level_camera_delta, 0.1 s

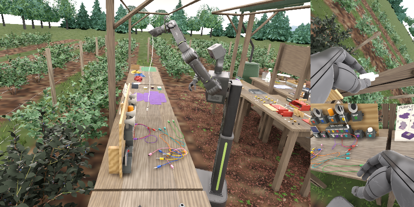R 446 608 2107, 16 65 -74, -98 17 -6, 21, tips 12 23 105, 18 56 105, 3 57 105, -10 57 102, -23 58 92. L -40 30 1764, -59 13 80, 70 -40 59, 1, tips 12 -31 104, 13 -51 105, 5 -38 53, -9 -36 47, -18 -35 43. Base. Camera 1739, 2 35 94, 100 -5 0

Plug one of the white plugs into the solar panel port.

R500500500500500500501t500500500i500500500m500500500r500500500l500500500 L500500500500500500499t503480492i504520491m500500500r500500500l501501501
